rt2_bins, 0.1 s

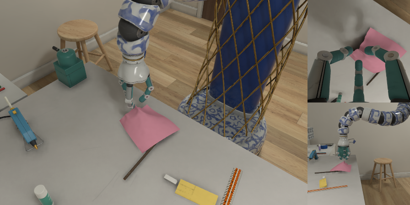R 713 -47 67, 4 -1 -100, 7 100 0, 30, tips 0 -23 147, 20 11 146, -20 11 147. Camera 1129 370 618, -56 -46 -69, -64 77 1

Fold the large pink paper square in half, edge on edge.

0 128 129 128 129 130 141 201 128 128 128 128 128 128 128 128 128
